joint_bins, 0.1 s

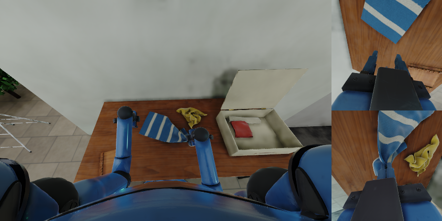R joints -6 -14 129 -2 -97 -91, 396 -187 145, 30 0 -95, 95 11 30, 5. L joints -4 6 117 -1 -105 -87, 512 192 194, 31 0 -95, -95 0 -31, 51. Torso joints 756. Base. Camera 104 -3 873, 60 -2 -80, -4 -100 0

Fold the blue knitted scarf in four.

130 125 130 128 129 127 0 128 128 128 128 128 128 139 128 128 128 128
